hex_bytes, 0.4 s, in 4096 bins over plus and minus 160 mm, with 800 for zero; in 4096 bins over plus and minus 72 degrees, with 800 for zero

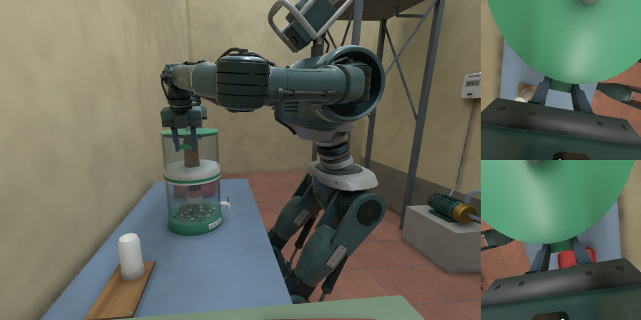R -192 125 943, 3 97 -26, -100 1 -9, 40. L -171 125 708, -2 97 25, 100 -1 9, 40. Base. Camera 441, 0 23 97, 100 2 0

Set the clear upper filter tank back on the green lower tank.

7FD7FF80D80080080070C8017F98197F87FB7FB70A800800800
